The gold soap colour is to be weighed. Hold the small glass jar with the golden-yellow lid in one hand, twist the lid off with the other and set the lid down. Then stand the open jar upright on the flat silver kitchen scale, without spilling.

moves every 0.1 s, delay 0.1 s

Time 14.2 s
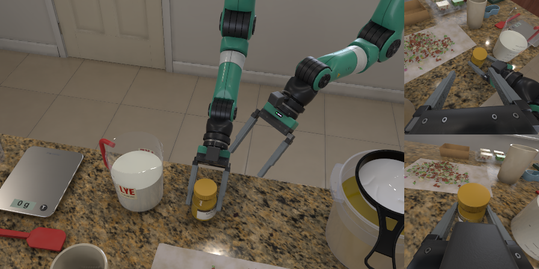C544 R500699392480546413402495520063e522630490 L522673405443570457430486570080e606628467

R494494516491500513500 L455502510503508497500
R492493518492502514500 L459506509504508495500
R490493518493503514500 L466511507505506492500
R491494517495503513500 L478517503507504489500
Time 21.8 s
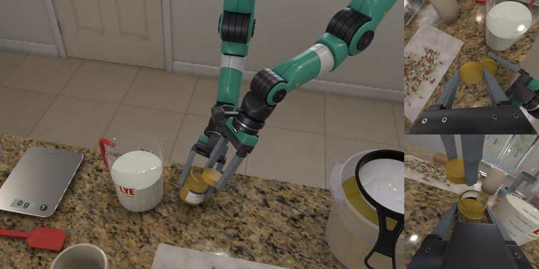C544 R494698402466523409408470527063e521630485 L507682397456585470457509590053e582613450

R502503500502499494500 L542532491507493490500
R502504500502499492500 L543537501509494488500
R502503502503500491500 L543537506510494487500
R503502504504500490500 L545535510511495487500
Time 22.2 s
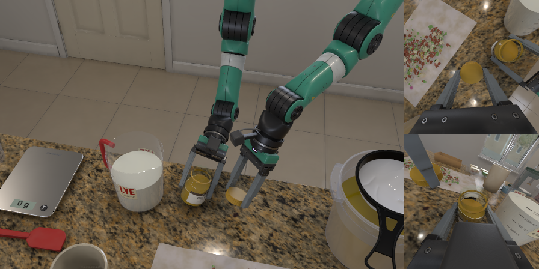C544 R495699402469528409406477525063e522630490 L523693392469591473449508586053e585612445

R503500505504501490500 L546533513511495487500
R502499506505501491500 L547530516512495487500
R501497507505502491500 L546527519511495488500
R500495509505502491500 L539522519510496490500
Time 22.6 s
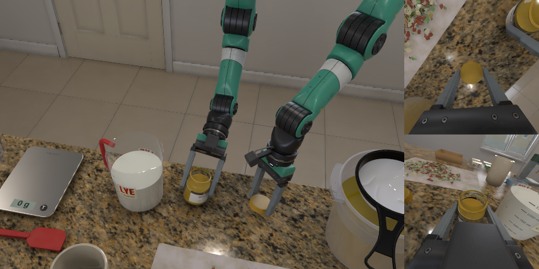C544 R496700404472536411404487525063e524631499 L539705397485598485444504583053e585610441

R500493511505503491500 L531517519508498492500
R499492514505503492500 L519511513506499494500
R498491516505504493500 L511506508504500496527
R498490520504505493500 L506503504e497496497
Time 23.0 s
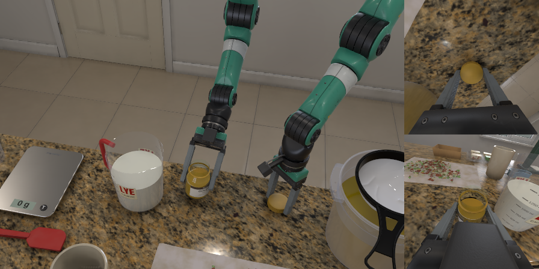C544 R496698408473544415404494527063e526630505 L549710402493600493442502582053e586610441

R498490524504506494500 Le502503502
R497492528503507496500 L501501501
R495493528501507499500
R496496529500507500500
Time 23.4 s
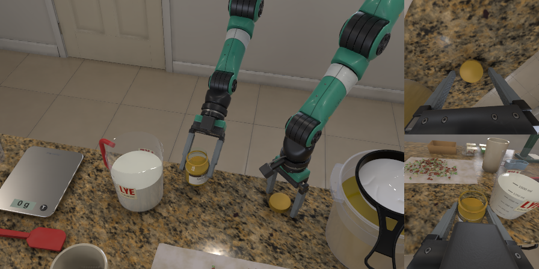C544 R495694415472551419406500533063e529629514 L551711404495600496442501582080e585609439

R496496529500507501500 L499500499499500501500e501502502
R496496529500507501500e508492521 L494498494497500503500
R496497530500507501500e508491520 L489497489494500506500
R497497530500507500500e508490520 L484494484490500509500
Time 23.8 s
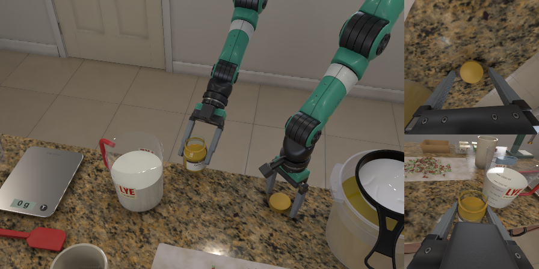C544 R493693427465551422409500540063e534626523 L550711403494600494442501582080e586611441

R497497530500507500500e508490518 L484492484487500512500
R497497530500507500500e509489517 L489490489486500514500
R498498529500507501500e510490515 L498489497485500515500
R500500524500505500500e508491511 L508487507485499514500
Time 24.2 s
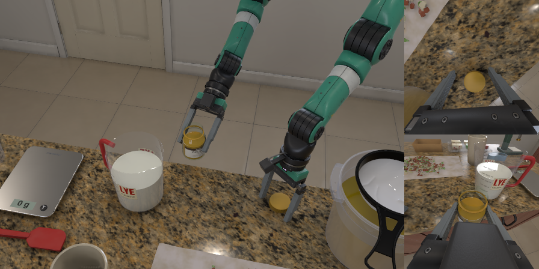C544 R492692436461552424411501546063e538624528 L545708398482597481442505581080e592618447

R501501517501503500500e505493507 L515485516486499513500
R501501511500502500500e503494503 L522483523489500511500
R501500508e503495502 L527483529492500508500
R500499507499502500500e505496502 L534483534494500506500
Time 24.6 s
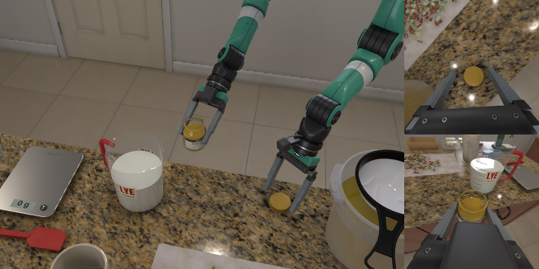C544 R492692443458553427414501550063e541621531 L549703402468588466440509580080e609629465

R498497507 L538483539495500504500
R497497506499502501500 L542484542496500503500
R496496505499502502500 L542485543497500503500
R496497503 L538487540499500502500
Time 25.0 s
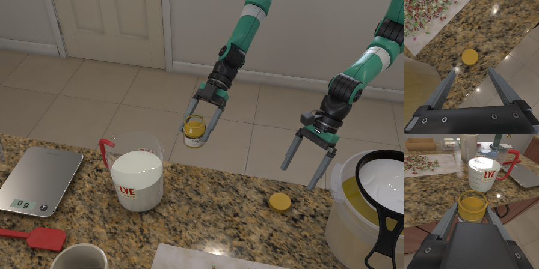C544 R492692446456552427415501552063e544620531 L561697415462584460440511579080e626631482

R497498502 L533489535500500500500
L524493525
L516496516
L508499507
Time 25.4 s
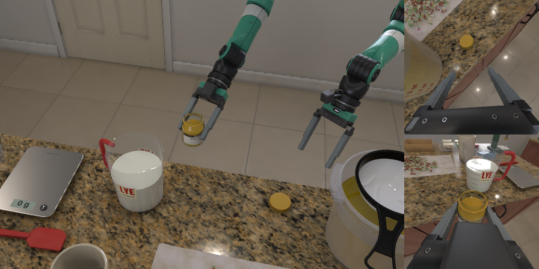C544 R491691446455551427415500553063e545620531 L574692429462583460440511579080e639626497

L503500503
hold
hold
hold
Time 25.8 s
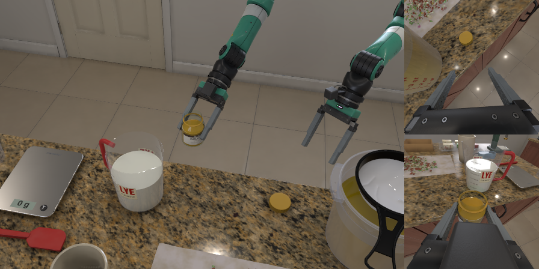C544 R491691446454551427415500553063e545620531 L576692430462583460440511579080e640626497

B500497500
B502489500
B504478500
R498499500500500500500 B506465500
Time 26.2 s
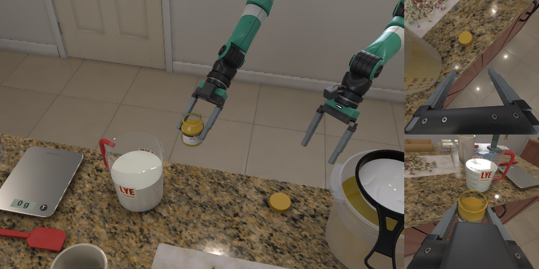C544 R490691447454551427415500553063e544620531 L575692430462583460440511579080e639626497

R499499500 B507454500
B509444501
B510437501
B511432501
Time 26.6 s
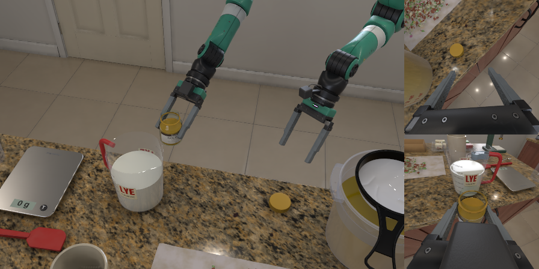C544 R470691447454551427415500553063e520620532 L554692431462583460440511579080e615626499

B511430500
B512430500
B511432500
B510437501
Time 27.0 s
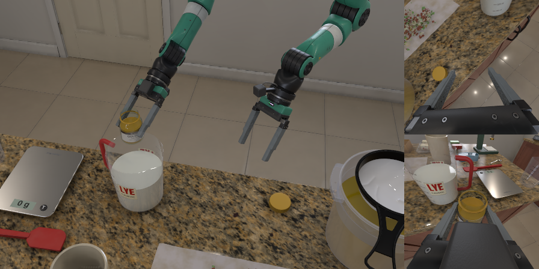C544 R445691448454551427415500553063e499620533 L529692432462583460440511579080e594626499

B509444501
B508454501
B506464500
B504476500
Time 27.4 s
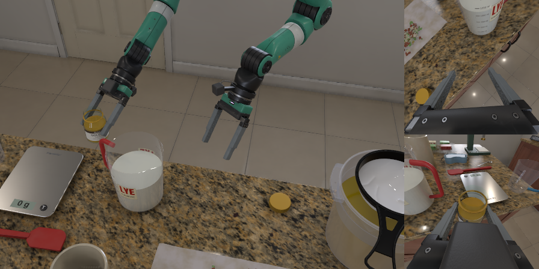C544 R419691449455551427415500553063e472620534 L504692433462583459439511579080e567626501

B502488500
hold
hold
hold
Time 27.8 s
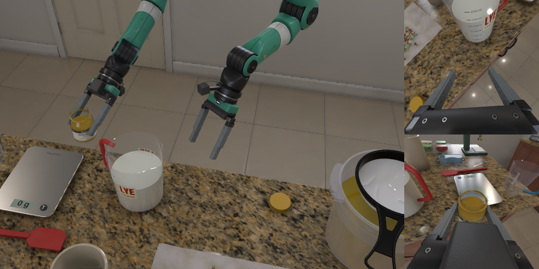C544 R415691449455552427415500553063e469620534 L500692433462583459439511579080e564626501

hold
hold
R497500495
R493500490
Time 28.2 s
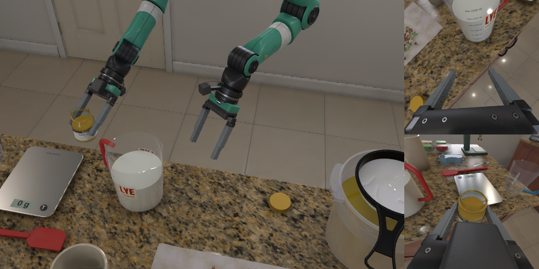C544 R415691449455551427415500553063e469620534 L500692433462583459439511579080e564626501

R490500485
R490500485
R490500485e493508490
R488500481e493509486
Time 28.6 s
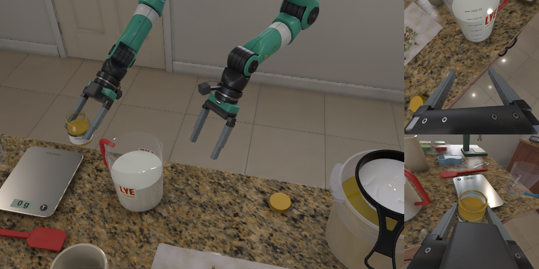C544 R412691444454551427415500553063e465623531 L500692433462583459439511579080e564626501

R481500472e489513477
R476500463e486515469
R472500458e481515463
R472501456e478513461
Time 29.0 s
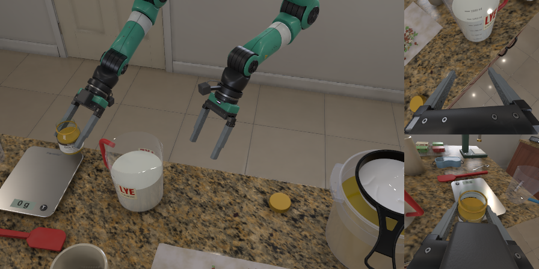C544 R407692436454551428416500554063e461626524 L500692433462583459439511579080e564626501

R472502456
R473504459
R477508465
R482511473
